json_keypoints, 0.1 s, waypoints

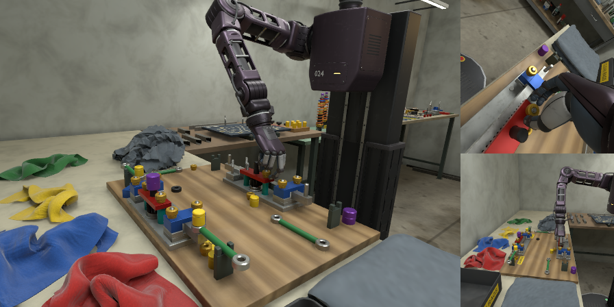R 385 40 95, 2 -21 -98, -9 97 -21, 26, tips 13 20 105, 20 58 105, 5 59 105, -8 34 55, -18 33 50. Base. Camera 879 545 319, -58 -78 -25, -81 59 3
{"arm": {"points": [382.0, 65.4, 211.9, 386.6, 17.6, 99.6, 382.6, 62.3, 89.8], "thumb": [13.1, 20.0, 104.9], "index": [20.0, 58.4, 105.5], "middle": [5.5, 58.6, 104.8], "ring": [-8.1, 34.3, 55.2], "little": [-18.0, 32.9, 50.4]}, "base": [0.0, 0.0, 0.000]}

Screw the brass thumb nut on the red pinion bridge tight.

{"arm": {"points": [364.6, 54.0, 211.7, 399.9, 21.4, 99.3, 366.8, 52.2, 89.5], "thumb": [12.1, 20.7, 104.9], "index": [19.8, 58.3, 105.4], "middle": [5.5, 58.7, 104.8], "little": [-17.8, 32.9, 50.5]}}
